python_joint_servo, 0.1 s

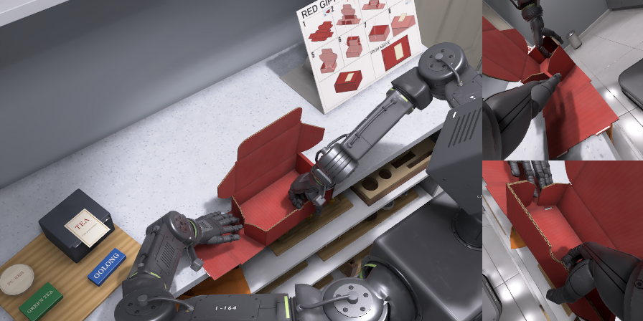R joints 89 26 -121 113 51 -57 85, 418 -40 869, -26 -8 -96, 91 31 -27, 41, tips 13 8 105, 18 59 104, 4 64 103, -11 65 102, -23 67 92. L joints 77 57 -109 94 121 -38 -69, 465 207 857, 1 -2 -100, -13 99 -2, 23, tips 46 -87 62, 23 -119 84, 2 -128 87, -15 -122 82, -33 -104 71. Torso joints 769. Base. Camera -92 536 2021, 49 -36 -79, -59 -81 1
right.servo_j([1.558, 0.450, -2.119, 1.976, 0.894, -0.994, 1.491])
right.gripper.move(0.041)
right.move_thumb(0.013, 0.008, 0.105)
right.move_index(0.018, 0.059, 0.104)
right.move_middle(0.004, 0.064, 0.103)
right.move_ring(-0.011, 0.065, 0.102)
right.move_little(-0.023, 0.067, 0.092)
left.servo_j([1.347, 0.988, -1.903, 1.641, 2.104, -0.664, -1.206])
left.gripper.move(0.023)
left.move_thumb(0.046, -0.087, 0.062)
left.move_index(0.023, -0.119, 0.084)
left.move_middle(0.002, -0.128, 0.087)
left.move_ring(-0.015, -0.122, 0.082)
left.move_little(-0.033, -0.104, 0.071)
torso.move(0.769)
base.move(0.000, 0.000, 0.000)

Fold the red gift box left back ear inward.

right.servo_j([1.548, 0.449, -2.126, 1.961, 0.896, -0.984, 1.483])
right.gripper.move(0.049)
right.move_index(0.018, 0.070, 0.106)
right.move_middle(0.004, 0.070, 0.105)
left.servo_j([1.345, 0.983, -1.900, 1.633, 2.111, -0.672, -1.212])
left.move_index(0.022, -0.119, 0.083)
left.move_middle(0.004, -0.128, 0.086)
left.move_little(-0.034, -0.105, 0.070)
